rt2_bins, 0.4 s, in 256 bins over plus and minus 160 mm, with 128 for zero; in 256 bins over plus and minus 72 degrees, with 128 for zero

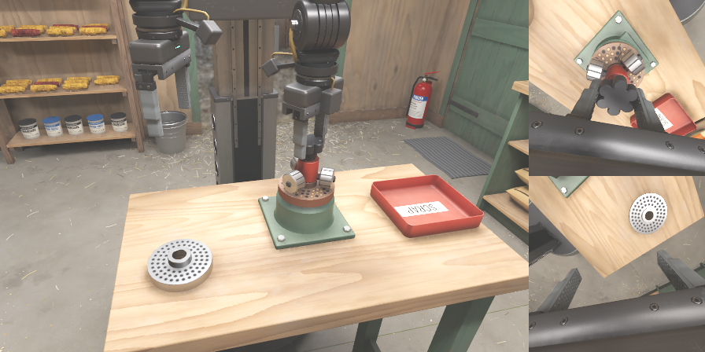R 457 -248 242, 0 0 -100, 90 -43 0, 110. L 486 -11 169, 0 0 -100, -52 85 0, 47. Base. Camera 1030 -253 462, -82 24 -52, 27 96 1

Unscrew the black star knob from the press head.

0 128 128 128 128 128 128 0 128 129 128 128 128 210 167 128 128 128
